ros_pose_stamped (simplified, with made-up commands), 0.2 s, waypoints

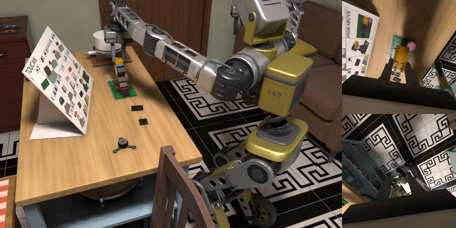R 270 -300 1026, 0 0 -100, -76 -65 0, 42. L 603 173 952, -6 16 -98, -49 -86 -11, 31. Base. Camera -323 980 1509, 50 -65 -57, -78 -62 2
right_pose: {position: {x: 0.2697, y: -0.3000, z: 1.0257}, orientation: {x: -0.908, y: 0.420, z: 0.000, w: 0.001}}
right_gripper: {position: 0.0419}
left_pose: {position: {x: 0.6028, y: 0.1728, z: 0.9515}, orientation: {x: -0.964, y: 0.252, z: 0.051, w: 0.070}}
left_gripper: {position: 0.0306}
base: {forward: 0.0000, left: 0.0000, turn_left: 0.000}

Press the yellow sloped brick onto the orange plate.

right_pose: {position: {x: 0.2698, y: -0.3000, z: 1.0256}, orientation: {x: -0.908, y: 0.420, z: 0.001, w: 0.001}}
left_pose: {position: {x: 0.6031, y: 0.1739, z: 0.9479}, orientation: {x: -0.964, y: 0.252, z: 0.051, w: 0.069}}
left_gripper: {position: 0.0189}
